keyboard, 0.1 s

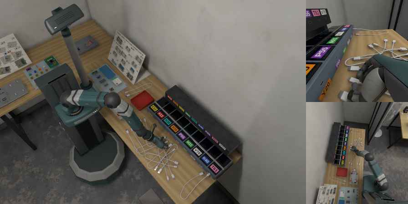R 47 1703 818, 56 72 41, 45 15 -88, 7, tips 18 31 106, 18 63 107, 6 43 74. Base. Camera 1703, -2 82 57, 100 3 0

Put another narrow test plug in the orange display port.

-
